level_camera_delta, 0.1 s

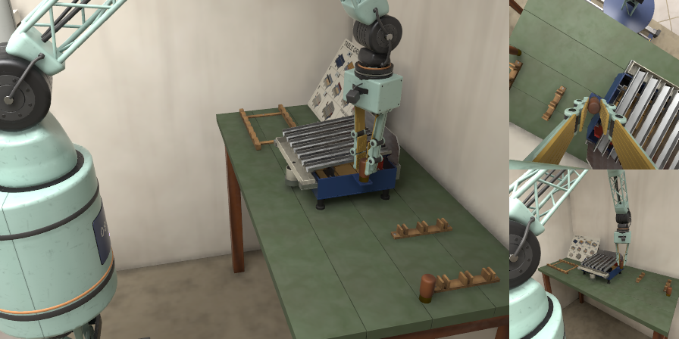R 270 636 1160, 0 100 0, -56 0 83, 28. Base. Camera 795, -1 49 87, 100 3 0

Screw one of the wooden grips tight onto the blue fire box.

R500500500500500500514 B500500500
